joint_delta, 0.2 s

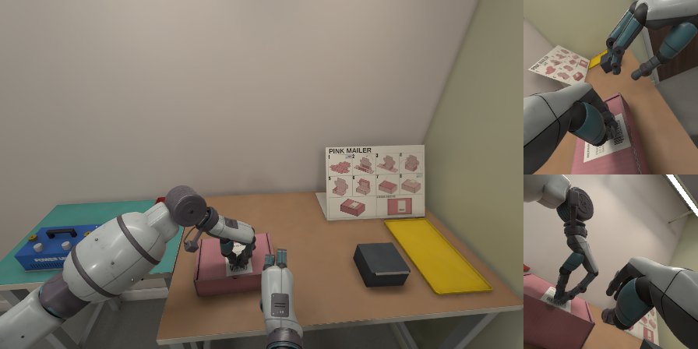R joints 22 20 -49 130 124 56 -121, 565 43 156, 79 7 -61, 61 6 79, 30, tips 21 33 153, 30 83 155, 6 83 154. L joints 50 43 -34 112 68 -74 -21, 628 153 101, 0 0 -100, -45 89 0, 0, tips 20 -50 153, 30 -64 155, 6 -63 154. Torso joints 497. Base. Head 9 32. Camera 193 15 686, 83 14 -53, 16 -99 0

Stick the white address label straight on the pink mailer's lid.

R500500500500500500500501t500500500i500500500m500500500 L498499499498498503498500t501499499i500501500m500500500 B500500500
